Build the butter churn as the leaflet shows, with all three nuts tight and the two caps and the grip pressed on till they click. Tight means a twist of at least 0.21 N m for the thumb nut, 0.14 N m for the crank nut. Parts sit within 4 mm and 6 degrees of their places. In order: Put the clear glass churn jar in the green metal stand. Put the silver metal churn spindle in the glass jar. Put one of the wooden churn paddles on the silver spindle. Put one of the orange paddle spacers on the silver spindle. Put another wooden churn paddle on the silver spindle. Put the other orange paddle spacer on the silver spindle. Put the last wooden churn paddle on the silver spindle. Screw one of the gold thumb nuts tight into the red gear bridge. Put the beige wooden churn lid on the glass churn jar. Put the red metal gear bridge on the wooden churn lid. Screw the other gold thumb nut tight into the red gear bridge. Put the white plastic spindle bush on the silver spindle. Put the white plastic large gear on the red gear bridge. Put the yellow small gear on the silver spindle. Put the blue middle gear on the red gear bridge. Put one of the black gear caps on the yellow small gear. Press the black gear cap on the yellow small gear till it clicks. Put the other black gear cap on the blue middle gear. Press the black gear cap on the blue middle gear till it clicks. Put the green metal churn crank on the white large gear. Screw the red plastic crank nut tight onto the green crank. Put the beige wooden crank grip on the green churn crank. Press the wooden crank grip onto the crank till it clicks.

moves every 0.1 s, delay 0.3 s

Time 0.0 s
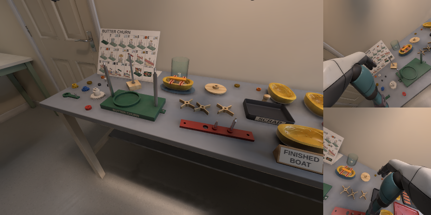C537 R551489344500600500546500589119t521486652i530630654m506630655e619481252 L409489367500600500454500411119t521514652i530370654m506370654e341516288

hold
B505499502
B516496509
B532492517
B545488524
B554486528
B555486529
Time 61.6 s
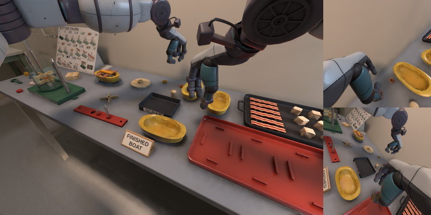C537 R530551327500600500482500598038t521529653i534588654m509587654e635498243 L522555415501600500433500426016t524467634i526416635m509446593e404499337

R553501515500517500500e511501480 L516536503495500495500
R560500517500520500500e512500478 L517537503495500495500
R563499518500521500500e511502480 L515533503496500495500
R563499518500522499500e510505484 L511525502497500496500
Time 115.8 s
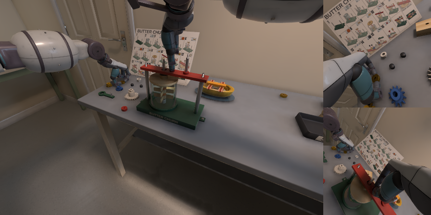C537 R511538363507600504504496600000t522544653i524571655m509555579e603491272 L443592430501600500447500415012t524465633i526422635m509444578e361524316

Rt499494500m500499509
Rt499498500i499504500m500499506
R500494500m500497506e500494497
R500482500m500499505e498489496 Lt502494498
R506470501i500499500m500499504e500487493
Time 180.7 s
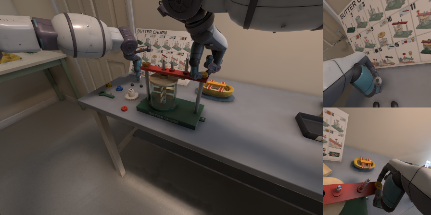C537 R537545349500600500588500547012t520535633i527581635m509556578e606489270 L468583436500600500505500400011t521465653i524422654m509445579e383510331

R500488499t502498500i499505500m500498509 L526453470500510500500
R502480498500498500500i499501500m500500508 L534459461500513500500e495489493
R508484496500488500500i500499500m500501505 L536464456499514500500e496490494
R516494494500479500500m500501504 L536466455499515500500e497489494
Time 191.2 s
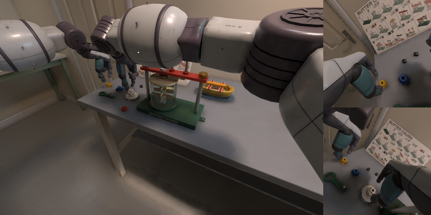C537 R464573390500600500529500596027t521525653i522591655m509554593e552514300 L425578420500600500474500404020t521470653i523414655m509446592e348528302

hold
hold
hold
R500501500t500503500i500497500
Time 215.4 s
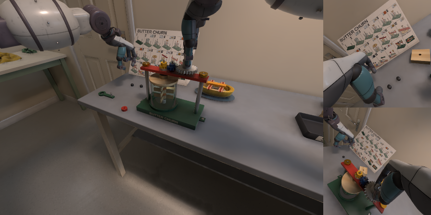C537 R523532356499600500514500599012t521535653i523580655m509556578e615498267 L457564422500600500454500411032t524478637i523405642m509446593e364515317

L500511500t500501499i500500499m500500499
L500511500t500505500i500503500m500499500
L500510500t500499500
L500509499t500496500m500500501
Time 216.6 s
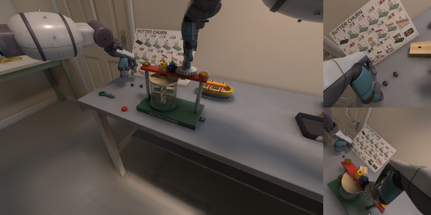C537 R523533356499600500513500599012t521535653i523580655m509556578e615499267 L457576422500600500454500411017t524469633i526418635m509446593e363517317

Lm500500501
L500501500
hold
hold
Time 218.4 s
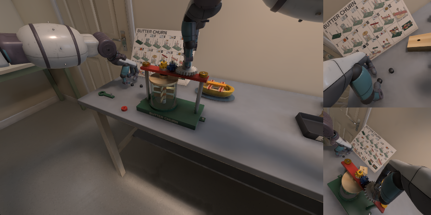C537 R523533356499600500513500599012t521536653i523580655m509556578e615499267 L458588422500600499454499411015t524467633i526417635m509446593e364520318

hold
L500501500
Rt502517495 Lt500499500i500501500
Lt500495500i500504501
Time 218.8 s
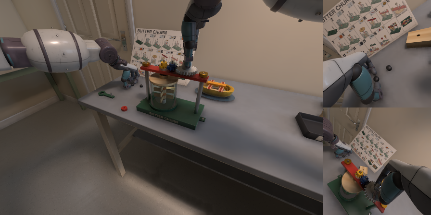C537 R523533356499600500513500599012t521536653i523580655m509556578e615499267 L459592422501600500454500411015t524467633i526417635m509446593e364521319

hold
Li501504501
Li501505500
Lt500499500i501505500
Lt500499500i500505500
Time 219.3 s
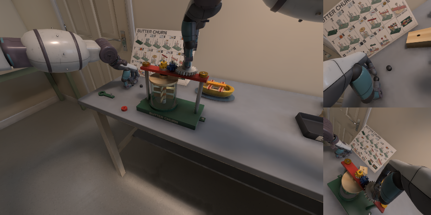C537 R523533356499600500513500599012t522536653i523580655m509556578e615499267 L459592422501600500454500411010t524463633i526420635m509446593e364521319

Lt500497500i500504500
Lt500500499i499500500m500500499
Lt500498498i500501499m500500497
Lt501496498i501503498m500501496
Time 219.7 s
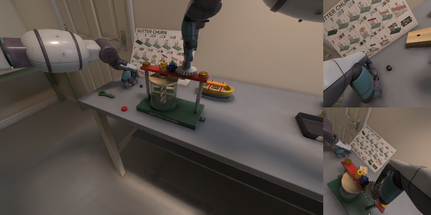C537 R523533356499600500513500599012t522536653i523580655m509556578e615499267 L459592422501600500454500411006t524461633i527425635m509446593e364521319

Lm500500496
Lt501495499i501505499m500500496
Lt500496499m500500496
Lt500496499m500500496
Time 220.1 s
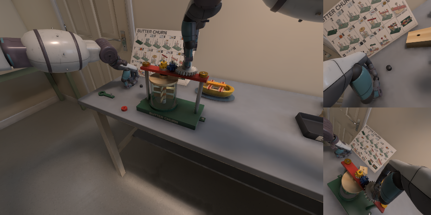C537 R523533356499600500513500599012t522536653i523580655m509556578e615499267 L459592422501600499454500411004t524461632i527426634m509446590e364521319

Lt500495498m500500496
Li500505498m500500496
Rt501513497i502487497 L500498500
Rt500504499i501495499 L500489500i501505498m500499497
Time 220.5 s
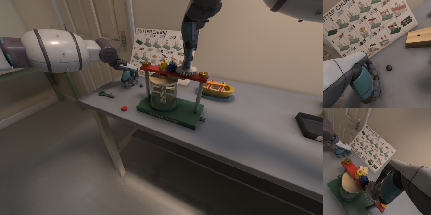C537 R524533356499600500513500599012t522536653i523580655m509556578e615499267 L459592422501600500454500411004t524460633i527427635m509446585e364521319

Rt500499500i500500499 L500477500
Ri500501500 L500461499
Rt500499500 L500450498t501495499m500499498
Ri500501500 L502442495
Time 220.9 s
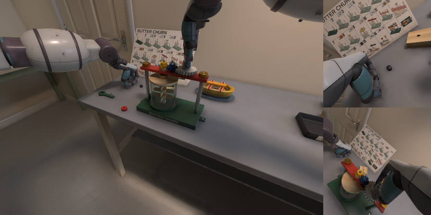C537 R524533356500600500513500599012t522535653i523580655m509556578e615499267 L459591422500600499454500411003t524460632i527427635m509446581e364521318

Rt500497500i500502500 L505441490e500487497
R500500500t500494500i499507499m500499504 L510443482500502501500e499488496
R500498500t500494500i499507499m500498509 L514448472e498489495
R499489500i499505500m500498509 L520459461500503500500
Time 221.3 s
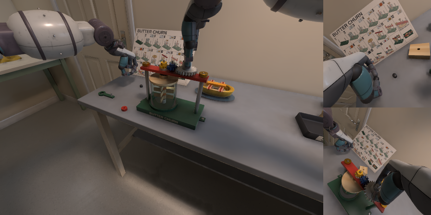C537 R524533356499600500513500599015t522534653i523582655m509556578e615499267 L459571421501600500454500411004t524460633i527427635m509444578e363516317

R501478499i500501500m500500509 L524470453499504500500
R512474499500499499500 L529478450499504500500
R526478499m500500504e513494485 L533482450499504500500
R544494499500498500500e525503477 L539483453499505500500
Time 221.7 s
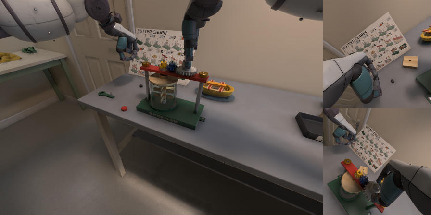C537 R524531356499600500513500599023t522528653i522590654m509554586e614498267 L464549410500600501452501412004t524460633i527426635m509444578e362512314

R556509498e535515471 L543483456499505500500
R563518497500498501500e538524469 L547483459499505500500
R563518497500498501500e535523468 L548484462499504500500
R562518497500498500500e532522467 L544485467500504500500
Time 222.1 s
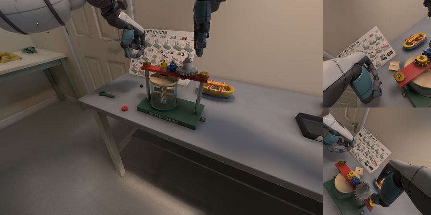C537 R534523356500600500512499599024t522527653i522589654m509554592e620496261 L478541389500600501446501416004t524460633i527426635m509444578e363508313

R560518497500498499500e529521467 L538487472500504500500
R560518497500498500500e526521468 L526496482
R561517497500498500500e523520469 L515503490499501499500
R561519498500498500500e521520469 L506506496
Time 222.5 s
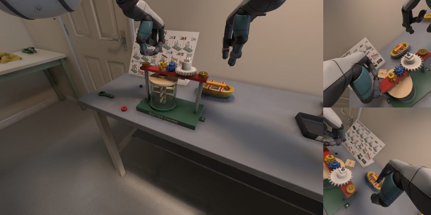C537 R560530354500600500509500600024t522527653i522589654m509554592e634505247 L496534373500600501441500419004t524460633i527426635m509444578e370498317

R560518498500498500500e518520471
R561517497500498500500e515518474
R561517497500498500500e513515475
R561518497500498500500e511513477
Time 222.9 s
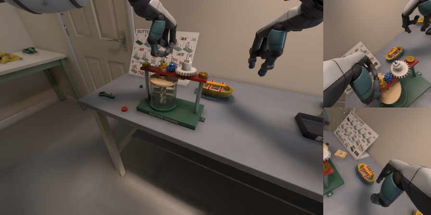C537 R586538353500600501505499600024t522527653i522589654m509554592e645515234 L504534367500600500439500420004t524460633i527426635m509444578e375494319

R561519497500498499500
R561517497500498499500
R562518497500498500500
R561518498500498500500e505511486
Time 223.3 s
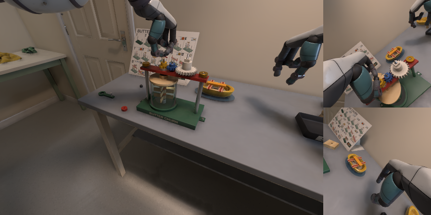C537 R612546352499600500502500600024t522527653i522589654m509554592e650521223 L504534367500600500439500421004t524460633i527426635m509444578e375494319

R561518497500498500500e504507489
R560517497500498499500
R560518497500498499500
R555517498
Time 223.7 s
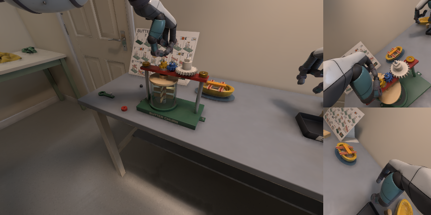C537 R638553350499600500499500600024t522527653i522589654m509554592e653528216 L504533367500600500439500420004t524460633i527426635m509444578e375494319

R547516498500499500500
R529516498e500503502
R513515499
R504509500
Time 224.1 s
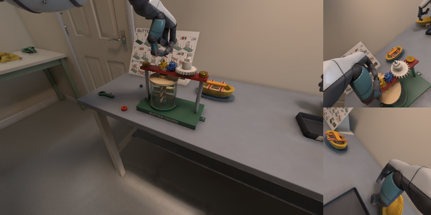C537 R663560349500600500496500600024t522527653i522589654m509554592e654532215 L504533367500600500439500420004t524460633i527426635m509444578e375494319

R501504500500500499500
hold
hold
L500504500
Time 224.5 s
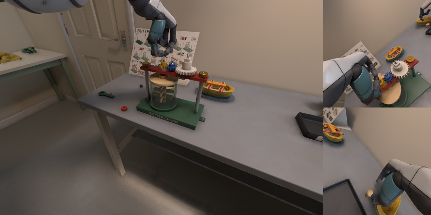C537 R671566348499600500495500600024t522527653i522589654m509554592e654534215 L504533367500600500439500421004t524460633i527426635m509444578e375494319

L500508499499500500500
L500509500
L500507500
L500507500
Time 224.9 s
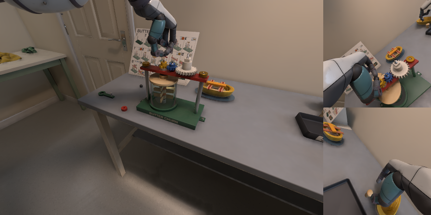C537 R671566348500600500495500600024t522527653i522589654m509554592e654534215 L504534367500600500439500421004t524460633i527426635m509444578e375494319

L500507500
L500505500
hold
hold
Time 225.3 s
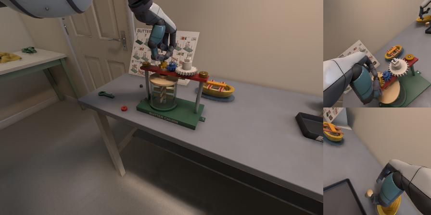C537 R671566348500600500495500600024t522527653i522589654m509554592e654534215 L504537367500600499439499421004t524460633i527426635m509444578e375495319

hold
Lt500498499i500503499
Lt500499500i500501500
Lt500501500i500499500
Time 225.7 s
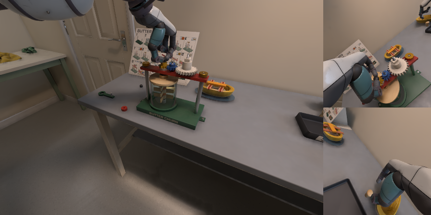C537 R671566348500600500495500600024t522527653i522589654m509554592e654534215 L504539367500600499439499421004t524460633i527426635m509444578e375496319

hold
Lt500501500i500499500
Lt500501500i500499500
Lt500505500i499494500m500500501
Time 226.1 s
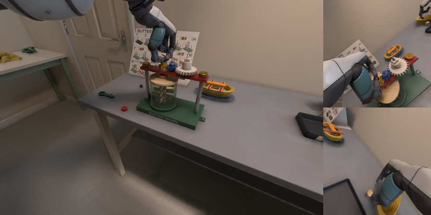C537 R671566348500600500495500600024t522527653i522589654m509554592e654534215 L504539367500600499439499420006t524461633i527425635m509444578e375496319

Lt500506500i499493500m500501506
Lt500504500i499495500m500501507
Lt500501500m500500507
L500495500t500499500m500500507
L499487499501500500500m500500507
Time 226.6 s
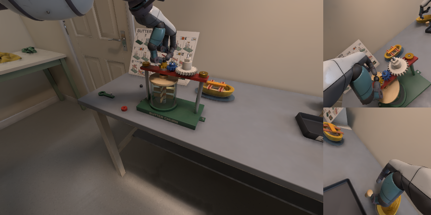C537 R671566348500600500495500600024t522527653i522589654m509554592e654534215 L504539367500600499439499420014t524466633i526419635m509445582e375496319

L496484495m500501505e496499497
L491490488e491504495
L489500488
L493507494
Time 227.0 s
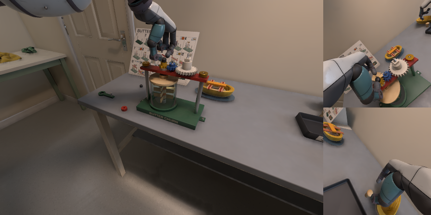C537 R671566348500600500495500600024t522527653i522589654m509554592e654534215 L504535366500600500439500420014t524466633i526418635m509445591e375495319

L498512499
L501513500
L501513500
hold
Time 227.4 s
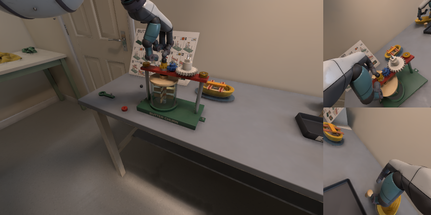C537 R671566348500600500495500600024t522527653i522589654m509554592e654534215 L501536363501600500439501421013t524466633i526419635m509446592e371497317

Li499498504
L499510500
Li499498505
L499504500t500501500i498495505
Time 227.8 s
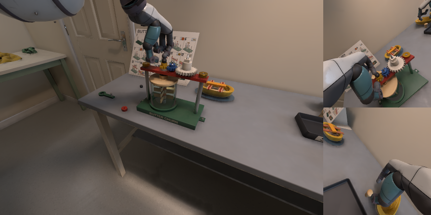C537 R671567348500600500495500600024t522527653i522589654m509554592e654534215 L501537363502600501439502420013t524466633i526419632m509446592e371498317

L499494500
L495487508i498494504
L488485522499501501500i499497502
L481493536500502501500i500501498e495509500
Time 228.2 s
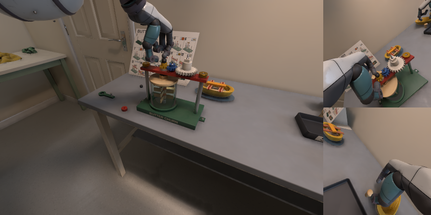C537 R671567348500600500495500600024t522527653i522589654m509554592e654534215 L501536363501600501439501420013t524466633i526418635m509446592e371498317

L475507546500502501500i501503497e494516502
L472517552500502500500
L471519553500502500500
L471520552500502500500
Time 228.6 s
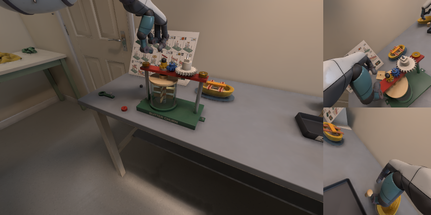C537 R671566348500600500495500600024t522527653i522589654m509554592e654534215 L495532374500600500438500422016t524467633i525415637m509446592e370498317

L472522551500502500500
L474526550501502500500
L475533547501502500500e502515507
L479541540501502500500e501519507
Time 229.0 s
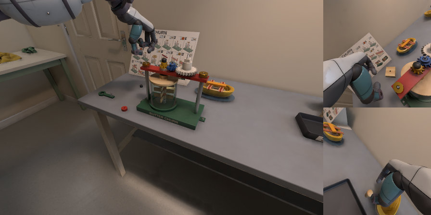C537 R671566348500600500495500600024t522527653i522589654m509554592e654534215 L483540396500600499435499424015t524467633i526417635m509446592e368504318

L484550531
L489553520
L495551509
L499542502501500500500
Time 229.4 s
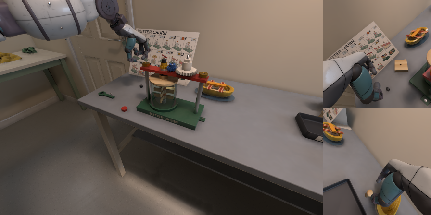C537 R671567348500600500495500600024t522527653i522589654m509554592e654534215 L474555415500600499433500426015t524467633i526417635m509446592e369510320

L501530500
L501517500
hold
L500502499
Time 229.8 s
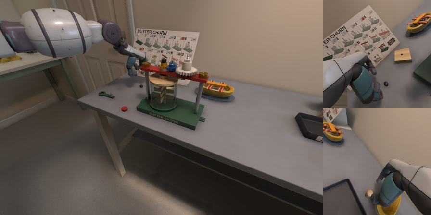C537 R671567348500600500495500600024t522527653i522589654m509554592e654534215 L471575419500600499433500426015t524466633i526417635m509446592e369516322

hold
hold
L502510500
L504520499
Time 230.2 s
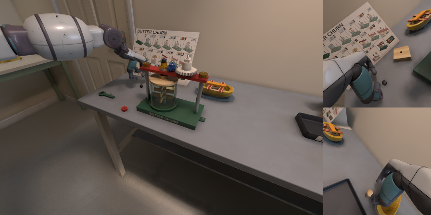C537 R671567348500600500495500600024t522527653i522589654m509554592e654534215 L472578419500600500433500426015t524466633i526417635m509446592e369517322

L503528499e501510503
L502529500
L501525500
L501517500
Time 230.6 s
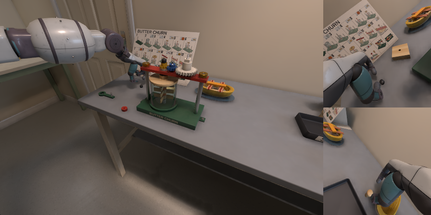C537 R671567348500600500495500600024t522527653i522589654m509554592e654534215 L473584418500600500433500426015t524466633i526417635m509446592e369518322

L500508499
hold
hold
hold
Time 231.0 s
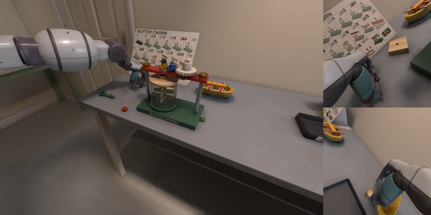C537 R671567348500600500495500600024t522527653i522589654m509554592e654534215 L473593418500600500433500426015t524466633i526417635m509446592e370521323

Li500501501
L500501500t500496500i500504501
hold
Li500505500
Lt500498500i500505500
Li500505500
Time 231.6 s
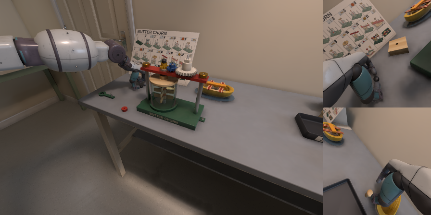C537 R671567349500600500495500600024t522527653i522589654m509554592e654534215 L473593418501600500433501426013t524466633i526418635m509446592e370521323

Lt500498500i500504501
Lt500498500i500504501
Lt500501500i500500501
Lt500499499i500501499m500500499
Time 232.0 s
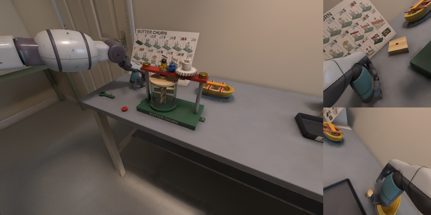C537 R671567348500600500495500600024t522527653i522589654m509554592e654534215 L473593418501600500433500426007t524462633i527424635m509446592e370521323

Lt501496498i501503498m500500496
Lt501495498i501504498
Lm500500496
Lt500495499i500505499m500500496
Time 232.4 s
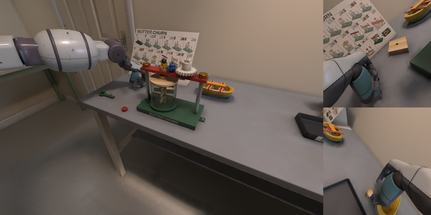C537 R671567349500600500495500600024t522527653i522589654m509554592e654534215 L473593418501600500433500426006t524462633i527426635m509446592e370521324

Lm500500496
Lm500500496
Lt501495498i501505498m500500496
L500499500
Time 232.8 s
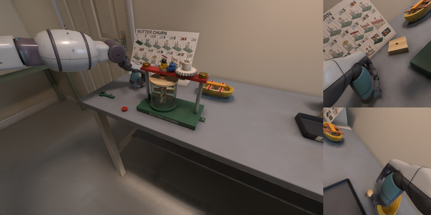C537 R671567348500600500495500600024t522527653i522589654m509554592e654534215 L473593418501600500433500426004t524460633i527427634m509446587e370521323

L500490500m500500497
L500477500
L500460500m500499498
L501448499
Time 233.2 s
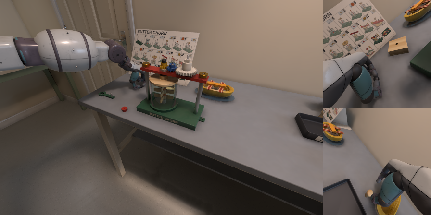C537 R671567348500600500495500600024t522527653i522589654m509554592e654534215 L473593418501600500433500426004t524460633i527427635m509446582e370521323

L504441494e500487497
L508440489
L513443481
L519446474500499501500
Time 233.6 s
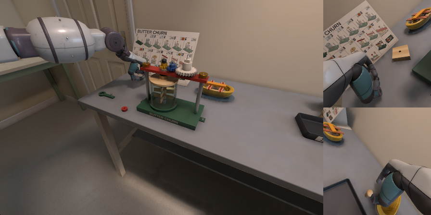C537 R671567348500600500495500600024t522527653i522589654m509554592e654534215 L473578418501600500433501426004t524460633i527427635m509445579e369517322

L525454466500498501500
L530461460500498500500
L532468456499498500500e507484500
L533473454499498500500e507485500
